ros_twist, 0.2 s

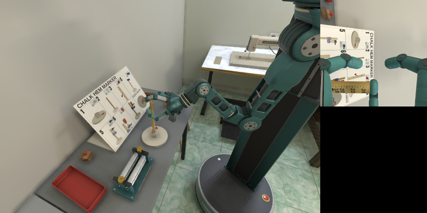R 463 -339 1049, 72 -69 0, -34 -36 87, 47, tips 0 -32 136, 28 16 136, -28 16 136. Base. Camera 716 137 1462, -44 -64 -63, -80 60 -5

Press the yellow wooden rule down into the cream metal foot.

twist: {linear: {x: 0.000, y: 0.000, z: 0.024}, angular: {x: 0.00, y: 0.00, z: 0.00}}
gripper: {position: 0.047}
thumb: {thumb_x: 0.000, thumb_y: 0.000, thumb_z: 0.000}
index: {index_x: 0.000, index_y: 0.000, index_z: 0.000}
middle: {middle_x: 0.000, middle_y: 0.000, middle_z: 0.000}
cmd_vel: {linear: {x: 0.000, y: 0.000}, angular: {z: 0.00}}
